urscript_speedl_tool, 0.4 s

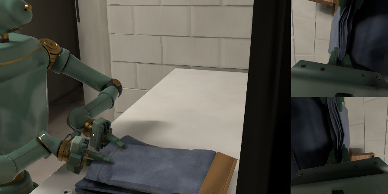R -150 609 1088, 95 30 -12, 30 -95 -2, 15. L -110 605 1192, 78 30 -56, -24 95 17, 15. Base. Camera 700, -1 33 94, 100 4 0

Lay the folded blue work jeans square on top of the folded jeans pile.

speedl(in_tool([0.011, -0.028, -0.031, -0.10, 0.00, -0.01]), a=5) # right
rq_move(232) # right
speedl(in_tool([0.009, 0.029, -0.029, 0.10, 0.00, -0.01]), a=5) # left
rq_move(234) # left
set_base([0.000, 0.000, 0.000])
